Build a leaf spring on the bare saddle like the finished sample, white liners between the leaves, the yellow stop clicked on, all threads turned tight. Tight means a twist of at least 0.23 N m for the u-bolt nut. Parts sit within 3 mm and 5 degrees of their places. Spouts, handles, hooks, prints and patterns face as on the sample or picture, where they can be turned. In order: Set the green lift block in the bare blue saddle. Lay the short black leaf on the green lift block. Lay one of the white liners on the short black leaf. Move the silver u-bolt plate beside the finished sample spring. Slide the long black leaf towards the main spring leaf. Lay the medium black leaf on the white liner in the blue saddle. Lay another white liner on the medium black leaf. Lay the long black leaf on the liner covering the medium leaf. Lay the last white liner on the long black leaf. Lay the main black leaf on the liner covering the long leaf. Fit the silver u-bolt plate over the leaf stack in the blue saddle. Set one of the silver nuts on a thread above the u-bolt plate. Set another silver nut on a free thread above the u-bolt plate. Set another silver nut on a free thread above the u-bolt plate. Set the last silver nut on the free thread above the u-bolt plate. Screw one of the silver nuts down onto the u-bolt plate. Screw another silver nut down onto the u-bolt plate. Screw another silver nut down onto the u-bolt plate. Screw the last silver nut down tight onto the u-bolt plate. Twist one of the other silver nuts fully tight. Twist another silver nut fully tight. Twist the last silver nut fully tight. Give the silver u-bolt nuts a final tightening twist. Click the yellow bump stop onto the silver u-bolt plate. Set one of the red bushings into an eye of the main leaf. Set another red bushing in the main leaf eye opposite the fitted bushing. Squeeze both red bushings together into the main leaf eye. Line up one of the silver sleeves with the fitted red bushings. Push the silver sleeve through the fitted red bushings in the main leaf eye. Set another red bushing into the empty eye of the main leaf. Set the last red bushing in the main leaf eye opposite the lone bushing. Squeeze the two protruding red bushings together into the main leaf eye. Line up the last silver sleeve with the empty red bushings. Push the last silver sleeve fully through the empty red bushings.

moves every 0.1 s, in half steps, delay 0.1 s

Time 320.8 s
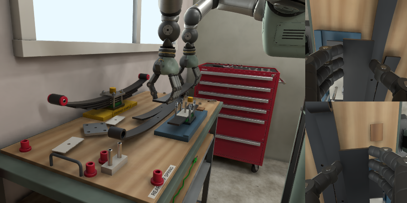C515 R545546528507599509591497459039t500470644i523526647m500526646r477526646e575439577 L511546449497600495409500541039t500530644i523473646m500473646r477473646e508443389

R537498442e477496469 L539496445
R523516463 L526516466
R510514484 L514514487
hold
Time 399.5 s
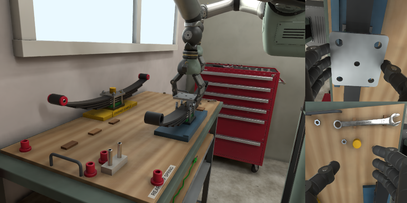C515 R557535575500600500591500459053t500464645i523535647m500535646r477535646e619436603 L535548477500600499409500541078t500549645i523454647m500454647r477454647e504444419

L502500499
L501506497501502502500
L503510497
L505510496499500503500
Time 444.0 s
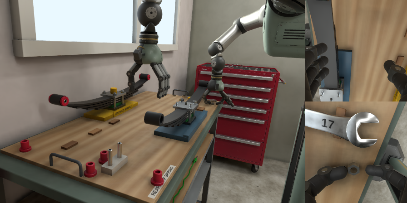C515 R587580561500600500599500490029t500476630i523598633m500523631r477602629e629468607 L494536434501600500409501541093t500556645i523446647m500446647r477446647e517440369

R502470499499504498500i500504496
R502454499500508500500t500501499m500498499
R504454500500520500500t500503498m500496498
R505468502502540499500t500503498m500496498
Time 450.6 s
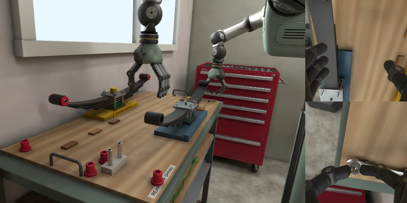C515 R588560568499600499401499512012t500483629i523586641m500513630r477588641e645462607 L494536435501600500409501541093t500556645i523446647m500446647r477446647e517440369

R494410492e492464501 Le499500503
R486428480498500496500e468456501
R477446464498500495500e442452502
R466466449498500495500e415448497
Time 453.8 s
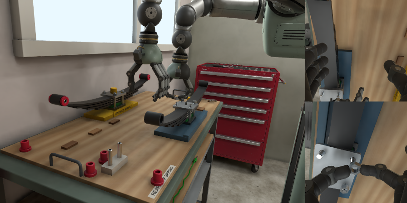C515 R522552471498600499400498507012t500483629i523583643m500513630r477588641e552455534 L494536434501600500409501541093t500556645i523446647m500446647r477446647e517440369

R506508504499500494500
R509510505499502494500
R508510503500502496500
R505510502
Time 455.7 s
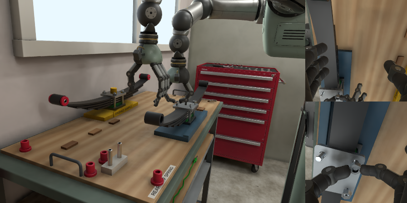C515 R524556471503600499400503508012t500483629i523583643m500513630r477588641e552458533 L494536434501600500409501541093t500556645i523446647m500446647r477446647e517440369

R503506501m500496499r500503498
Rt500501500m500499500r500501499
Rt500499500m500500499r500501500
Rm500500499
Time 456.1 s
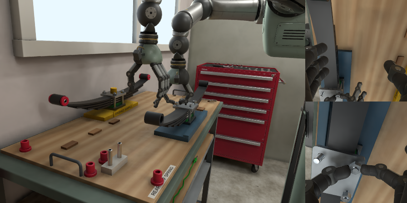C515 R524557471503600499400503508013t500483629i523583643m500514631r477586642e552458533 L494536434501600500409501541093t500556645i523446647m500446647r477446647e517440369

Rt500498500m500500499
Rt500498500m500501500r500501500
Rt500496500m500503500
Rt500495500i500507496m500506500r500504497
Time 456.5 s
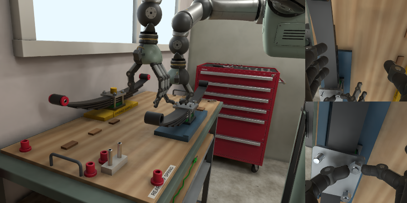C515 R524557471503600499400503508017t500480629i523583643m500515631r477588640e552458533 L494536434501600500409501541093t500556645i523446647m500446647r477446647e517440369

Rt500497500i500512492r500506495
Rt500499500i500513491m500503500r500512491
R503494501i500511492
R503470503i500507495m500501500r500508494
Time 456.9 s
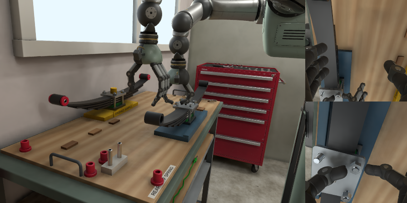C515 R524557472503600499400503508024t500478629i523595634m500520631r477595636e552458533 L494536434501600500409501541093t500556645i523446647m500446647r477446647e517440369

R505448511i500505497r500504497
R507460541500506500500i500504497r500504496
R508484571500512500500i500503498r500504496e514484560
R512502594501514502500
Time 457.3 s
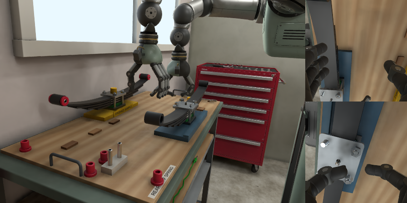C515 R524550477503600499401503511025t500478629i523601630m500521631r477598633e553454538 L494536434501600500409501541093t500556645i523446647m500446647r477446647e517440369

R512512600501516502500i500503498r500502498
R512516600500518500500i500502498
R513516602502516499500
R513516602502516499500r500503498e537502573
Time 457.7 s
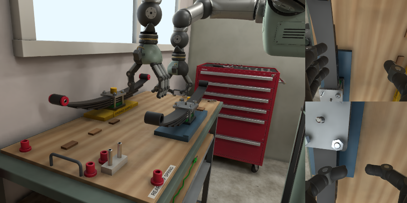C515 R527553502502600499403502525025t500478629i523602629m500521631r477596635e561455561 L494536434501600500409501541093t500556645i523446647m500446647r477446647e517439369

R512514600500516500500e541500567
R510514601501516502500r500504497e545504570
R512514600501516502500r500505496e546504563
R513516602500518500500
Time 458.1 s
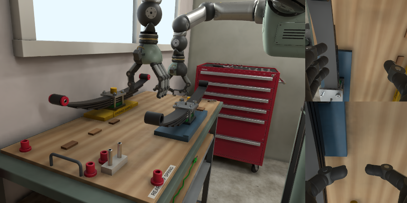C515 R528556524501600499407501537025t500478629i523603629m500521631r477600631e571455576 L494536434501600500409501541093t500556645i523446647m500446647r477446647e517439369

R513518602502518499500
R512516600503516501500
R512514600501516502500
R512514600500516500500e546502539
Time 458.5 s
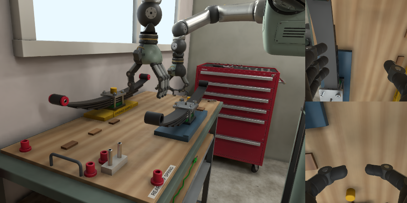C515 R531560546501600499412501548025t500478629i523603629m500521631r477603629e583457587 L494536434501600500409501541093t500556645i523446647m500446647r477446647e517439369

R512516604500516500500e544502535
R510514601501516502500e543506531
R511512598503516501500e536506526
R512516600503516501500e531506521
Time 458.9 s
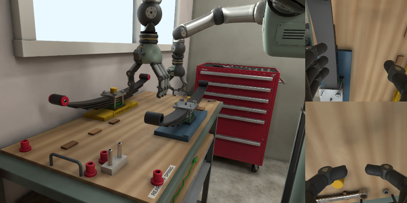C515 R533564569501600500419501559025t500478629i523603629m500521631r477603629e593458595 L494536434501600500409500541093t500556645i523446647m500446647r477446647e517440369

R510516601501516502500e529508520
R510514601501518502500e526508514
R512514595500516500500
R510512585500514500500
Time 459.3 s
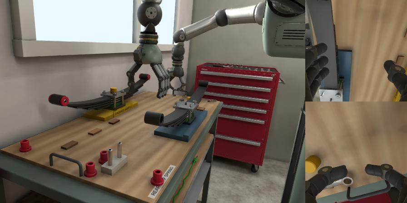C515 R535567591500600499427501569025t500478629i523603629m500521631r477603629e599459598 L494536434501600500409501541093t500556645i523446647m500446647r477446647e517440369

R508510571503512501500
R507506550503510501500
R506502528
R503500512
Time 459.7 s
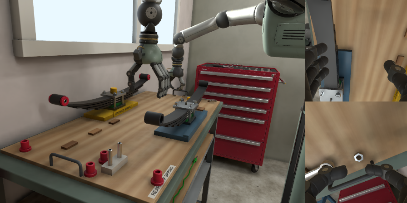C515 R536569603500600500432500574025t500478629i523603629m500521631r477603629e601461599 L494536435501600500409501541093t500556645i523446647m500446647r477446647e517440369

R501498502
hold
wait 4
R501498497
hold
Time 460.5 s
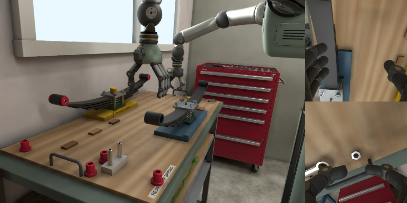C515 R536569603500600500432500573025t500478629i523603629m500521631r477603629e601461599 L494536434501600500409501541093t500556645i523446647m500446647r477446647e517440369

hold
hold
R499514498500504500500
R498530496500506500500
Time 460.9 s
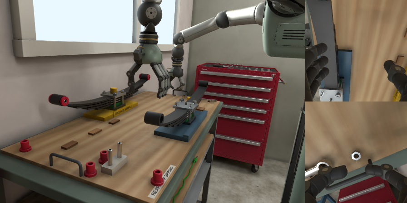C515 R535571603500600500433500574025t500478629i523603629m500521631r477603629e600462599 L494536434501600500409501541093t500556645i523446647m500446647r477446647e517440369

R499536498
R500534500500502500500e482518489
R501530497e486514489
R502522499e488516492
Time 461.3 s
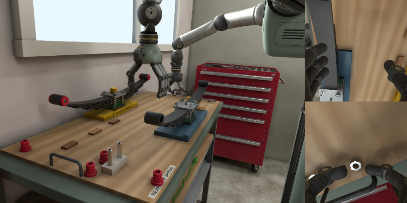C515 R535578603500600500435500576025t500478629i523603629m500521631r477603629e597466597 L494536435501600500409501541093t500556645i523446647m500446647r477446647e517440369

R504516498e495512494
R502508499e493506494
Rt500499500
hold
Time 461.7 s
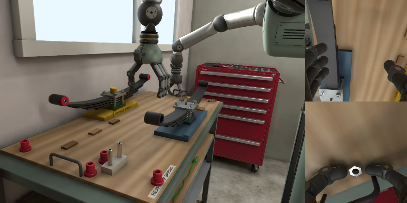C515 R535580603500600500435500576025t500478628i523603629m500521630r477603629e597467597 L494536434500600500409500541093t500556645i523446647m500446647r477446647e517440369

Rt500503501m500497501
Rt500504501m500496501
hold
Rt500503501m500496501
